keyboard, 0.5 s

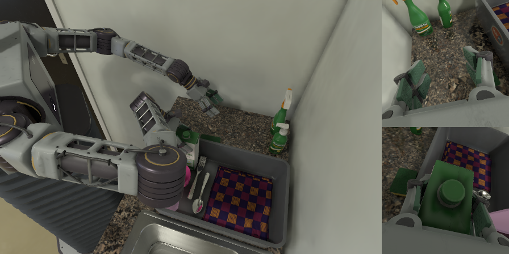R -9 737 555, 69 69 -22, -31 0 -95, 59. L 111 732 757, 72 66 -22, -29 0 -96, 76. Camera 893, 0 76 65, 100 0 0

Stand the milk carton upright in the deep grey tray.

R> d1 r5 w1 z31 L> d1
